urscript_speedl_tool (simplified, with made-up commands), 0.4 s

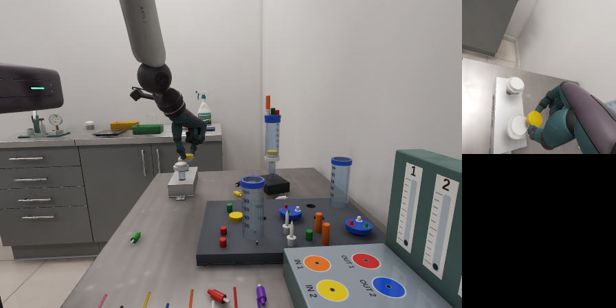R -127 173 746, 1 100 0, 51 -1 86, 13, tips 15 28 124, 16 67 125, 6 45 63, -10 43 56, -22 42 51. Base. Camera 290, -1 23 97, 100 3 0

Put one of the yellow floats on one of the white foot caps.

speedl(in_tool([0.027, -0.028, 0.026, -0.03, 0.00, 0.00]), a=5)
rq_move(255)
set_thumb([0.000, 0.000, 0.000])
set_index([0.000, 0.000, 0.000])
set_middle([0.000, 0.000, 0.000])
set_ring([0.000, 0.000, 0.000])
set_little([0.000, 0.000, 0.000])
set_base([0.000, 0.000, 0.000])
